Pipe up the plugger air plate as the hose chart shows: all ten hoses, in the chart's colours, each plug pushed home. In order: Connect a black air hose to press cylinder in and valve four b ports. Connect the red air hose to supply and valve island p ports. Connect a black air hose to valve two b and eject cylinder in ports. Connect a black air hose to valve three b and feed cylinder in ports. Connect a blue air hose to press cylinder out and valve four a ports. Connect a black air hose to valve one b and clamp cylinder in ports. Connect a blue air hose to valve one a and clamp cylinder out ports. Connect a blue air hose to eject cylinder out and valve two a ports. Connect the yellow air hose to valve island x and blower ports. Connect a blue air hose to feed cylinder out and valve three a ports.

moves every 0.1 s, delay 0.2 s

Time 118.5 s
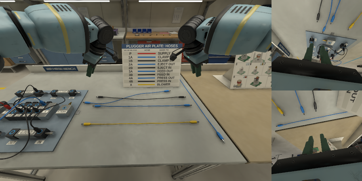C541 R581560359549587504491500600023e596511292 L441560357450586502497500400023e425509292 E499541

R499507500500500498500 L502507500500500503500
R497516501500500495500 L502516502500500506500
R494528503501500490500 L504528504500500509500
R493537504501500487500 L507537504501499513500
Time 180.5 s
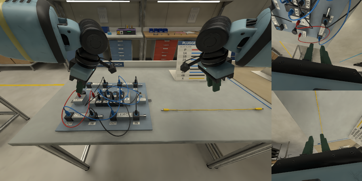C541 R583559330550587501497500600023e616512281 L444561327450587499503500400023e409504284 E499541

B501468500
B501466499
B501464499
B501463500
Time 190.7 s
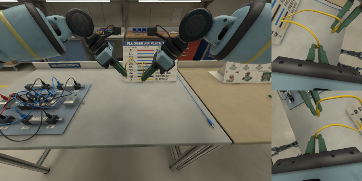C541 R510552336444582513523500597012e606519291 L489553346556582509517500401012e403520288 E499541

L500501500 B500501501
B503503507
B509506520
L499500501 B516510534
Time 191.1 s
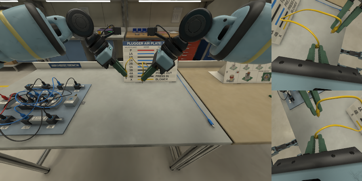C541 R510552337444582513523500597012e606519291 L489554346556582509517500401012e403520288 E499541

B522515547
B526519557
B529522565
B531523571
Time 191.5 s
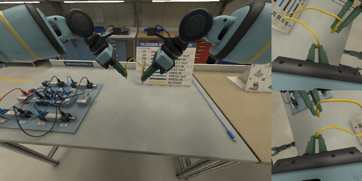C541 R510552336444582513522500597012e609519287 L489554346556582510517500402012e405520289 E499541

B531524573
B531524572
B530523568
B527521562
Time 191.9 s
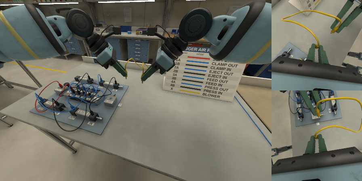C541 R510552336444582513522500597012e610519286 L489554346556582509517500401012e406520289 E499541

B523517553
B519513542
B513509529
B506504515
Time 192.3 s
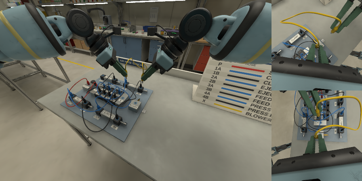C541 R510552336444582513523500597012e609519288 L489554346557582509517499401012e405520288 E499541

hold
hold
hold
hold
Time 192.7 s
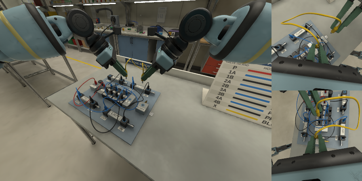C541 R510552336444582513523500597012e606519291 L489554346556582509517499401012e403520288 E499541

hold
hold
hold
hold
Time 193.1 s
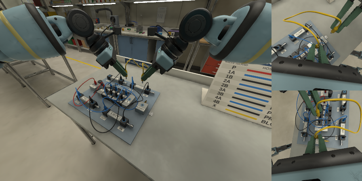C541 R510552336444582513523500597012e606519291 L489554346556582509517499401012e403520288 E499541

hold
hold
R501507500 L501507501
R502517501 L502517501
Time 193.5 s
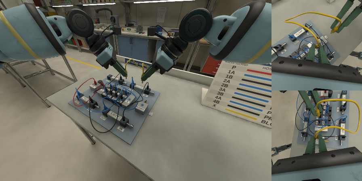C541 R510552336444582513523500597012e606519291 L489554346556582509517500401012e403520288 E499541

R503530502500501500500 L503530503500501500500
R503539502500502500500 L504539505e501516505
R503543501 L504542504500501500500
R503542501500501500500e505517501 L503541502501501500500
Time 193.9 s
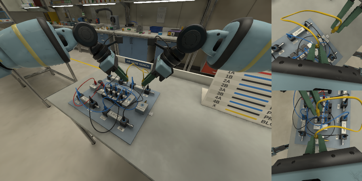C541 R511561337444582514524500597012e608523291 L490563347556582509516499401012e403524289 E499541

R502537501e503513501 L501537501
R500530500e502512502 L500531501
R500521500e501509501 L500521501
R500514500 L500514500
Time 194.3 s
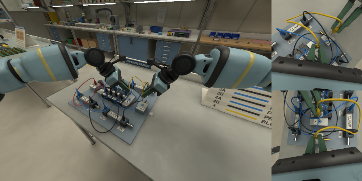C541 R512578337444582514525500597012e609530292 L491580348556582509515500401012e403532291 E499541

R500506500 L500507499
L500502500
hold
hold
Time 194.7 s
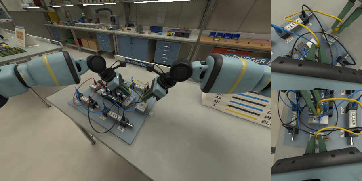C541 R512583337445582514525500597012e609533292 L491585348556582509515500401012e403535291 E499541

hold
R500500500
R500502500 L500501499
R500505500 L500504499
R500508500 L500508499
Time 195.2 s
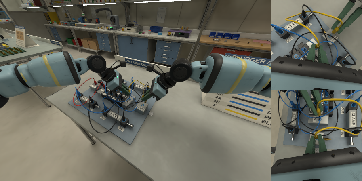C541 R512584337445582514525500597012e609533292 L491585348556582509515500401012e403535291 E499541

R500511500 L500511499
R500513499 L500512499
R500512499 L500511499
R500510500 L500509500
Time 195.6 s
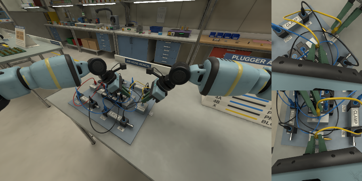C541 R512588337445582514525500597012e609534292 L491589347556582509515500401012e402537291 E499541

R500507501 L500507500e500502500
R500505501 L500506500e502500501
Le502500501
hold
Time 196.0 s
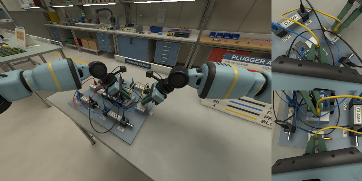C541 R512591337444582514525500597012e609537293 L491592347557582510515501401012e402539292 E499541

hold
L500501500
L500499500
L500496500
L500494500
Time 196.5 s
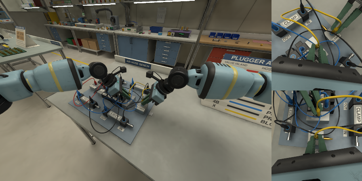C541 R512591337444582514524500597012e609537293 L491592347557582509515501401012e402539292 E499541

L500496500
hold
hold
hold
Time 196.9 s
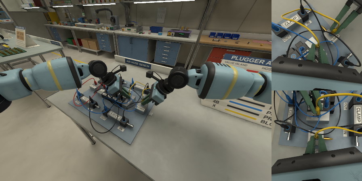C541 R512591337444582514524500597012e609537293 L491590347556582509515500401012e402538292 E499541

hold
L500500501
hold
L500500501
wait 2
L497500499
L493500498
L489499496
L487499495
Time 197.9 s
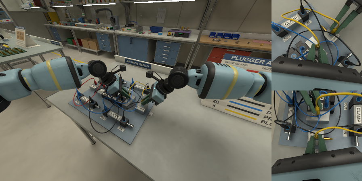C541 R512591337444582514524500597012e609537293 L490590347556582509515500401012e402538292 E499541

L488499496
L491499497
L495500498
hold
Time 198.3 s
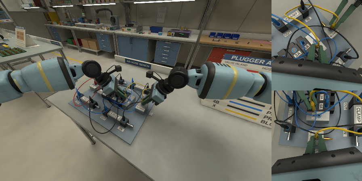C541 R512591337444582514524500597012e609537293 L486589345557582509515500401012e398538289 E499541

hold
L499495500e499495499
L499488500e501491500
L499481500e499489498
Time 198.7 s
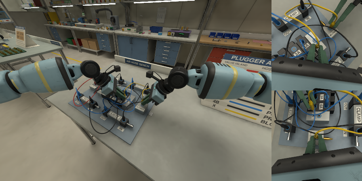C541 R512591337444582514524500597012e609537293 L485589344557582509515500401012e396538288 E499541

L500478501e501488499
L500482500
L500485500
L500493500
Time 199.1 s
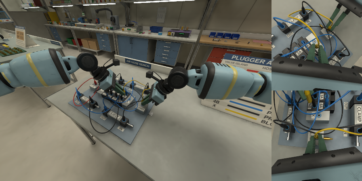C541 R512592337445582514524500597012e609537293 L485581344556582509515500401012e397534288 E499541

hold
hold
hold
L500507501
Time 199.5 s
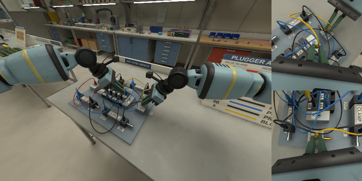C541 R512592337444582514524500597012e609537293 L485578344556582509515500401012e397532288 E499541

L500515501
L500521501
L500523501
L503520501
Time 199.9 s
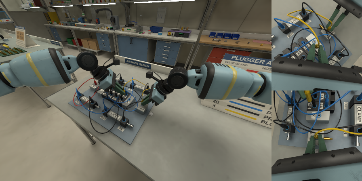C541 R512592337444582514524500597012e609537293 L485582345556582509515500401012e397534288 E499541

L506514503
L510508505e510501506
L513503506e511499506
L512500505e511500506
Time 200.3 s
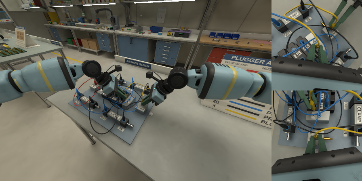C541 R512592337445582514524500597012e609537293 L487590345556582509515500401012e398538289 E499541

L509500504e508500504
L505503503e506500503
L502506501
L500506500
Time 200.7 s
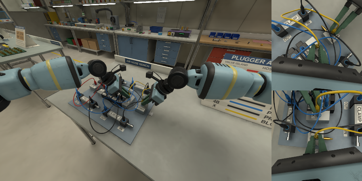C541 R512592337445582514524500597012e609537293 L491590347556582509515500401012e402537292 E499541

L500507500
hold
hold
L500504500500500500500
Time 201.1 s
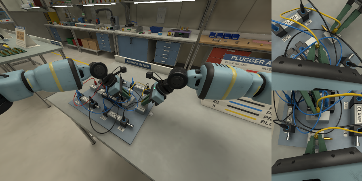C541 R512592337445582514525500597012e609537293 L491592348557582509515500401012e403539292 E499541

hold
hold
R500504501 L500506501
R500506501 L500509501
R500510501 L501513501
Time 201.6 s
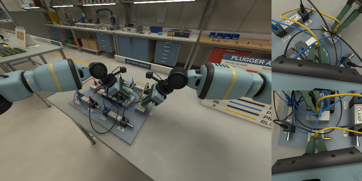C541 R512592337445582514525500597012e609537293 L491592348557582509515501401012e402539292 E499541

R500514501 L501514501
R500516501 L501516501
R500517501499500499500 L501517501
R500514501 L501515501
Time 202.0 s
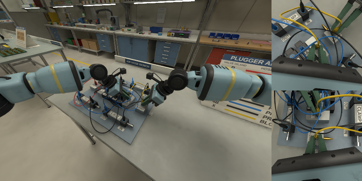C541 R512593338444581515525499597012e610538294 L491594348558581510515501401012e402540293 E499541

hold
hold
R500510501 L500510501
R500506501 L500506500
R500502501 L500502500
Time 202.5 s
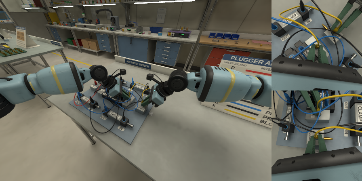C541 R512594338443581515525499597012e610539294 L491595348558581510515501401012e402541293 E499541

R500498501 L500499500
L500498500
hold
hold
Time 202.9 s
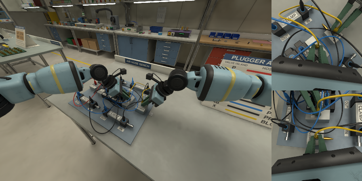C541 R512594337444582514525500597012e610539293 L491595347557582509515500401012e402541292 E499541

R500498501500500500511 L500498500500500500511
hold
hold
L500502500
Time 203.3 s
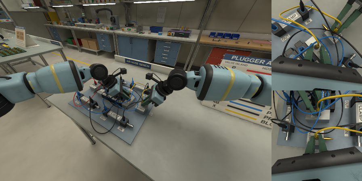C541 R512593337444582514525500597020e609539293 L491594347557582509515500401023e403540292 E499541

R500502499
L500502500
R500502500 L500502500
R500502500 L500502500
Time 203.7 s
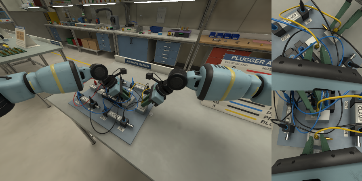C541 R512593337444582514525500597023e609538293 L491594347557582509515500401023e403540292 E499541

R502500500 L499499500
R505495499e503493498 L496495499e498494499
R509487497 L491487498
R513478496 L486479498499499500500
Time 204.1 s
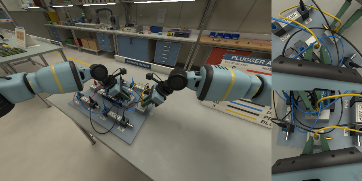C541 R512593337444582514525500597023e610539293 L491594347557582509515500401023e402540292 E499541

R515472496501500498500 L485472497498497502500
R515469495502500497500 L488469496496495504500
R515466496502499495500e506492495 L490467496494492505500e501474496
R513464497502498493500e502477493 L493465496492489507500e506471498
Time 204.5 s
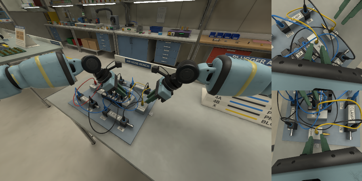C541 R518583335446583515525499597023e614533289 L486584346555583509518498402023e399535289 E499541

R512465498503499493500e499469493 L496464496491488508500e512469499
R511463498503499492500 L496464496490488508500
R513466497503499492500 L496469495490487508500
R514469497503498492500 L496476495490487508500
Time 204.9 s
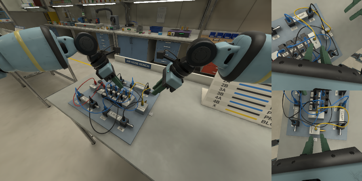C541 R524567334454587518523492597023e616524286 L483568345545589507535489407023e401523288 E499541

R516474496503498492500 L495485494490487509500
R518477496503499493500 L495493493491487509500
R520480496503499493500e505486489 L495499493491487508500
R520482496503499492500 L495501493490488508500
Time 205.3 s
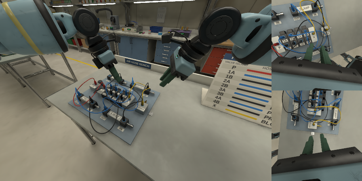C541 R530554333464591521519485597023e616517283 L481559342533594501555481418023e407514288 E499541

R520482495503499492500 L495502492490487508500
R520482495503499492500 L495502492490487508500e511491500
R521482495503498492500e504498495 L494501492490487508500
R521481496503498492500e504499496 L495501492491487509500
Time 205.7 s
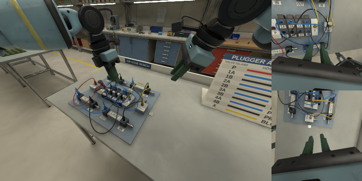C541 R539546331474593525516478596023e618511279 L478559338522597492572478434023e411511288 E499541

R520482496503499492500 L495502492491487509500
R520482496503499492500 L496502492490488508500
R520482495503499492500e504499495 L495501492490488508500
R520481496503499493500e503501497 L495501492490487508500
